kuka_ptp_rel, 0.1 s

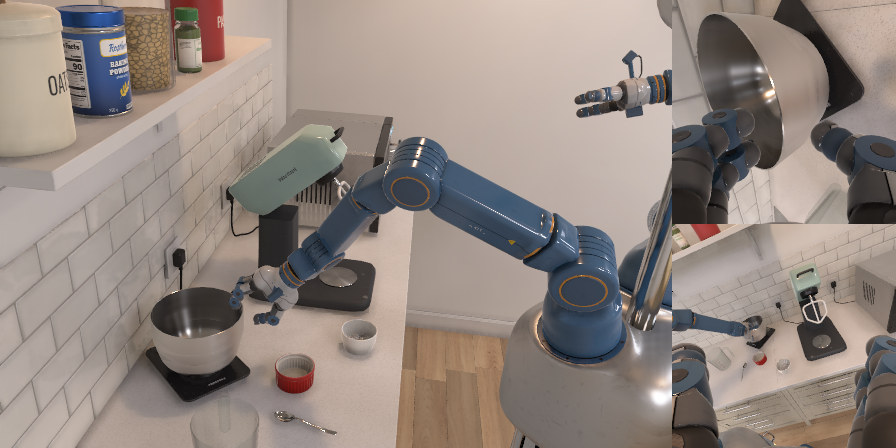R joints -29 -50 -14 137 17 35 64, 275 -154 1533, 70 66 -27, 55 -75 -37, 115, tips 0 -72 116, 15 70 117, -15 70 117. L joints 37 45 7 93 -124 30 122, 545 542 1096, 46 53 -71, -47 -54 -70, 40, tips 0 32 116, 15 -31 117, -15 -30 117. Torso joints 400. Camera -431 1076 1835, 71 -55 -43, -59 -80 5

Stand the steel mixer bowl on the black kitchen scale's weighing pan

L: PTP_REL {A1 -0.57, A2 -2.83, A3 0.30, A4 3.00, A5 1.04, A6 0.66, A7 -0.26}
L: GRIP(39.9)
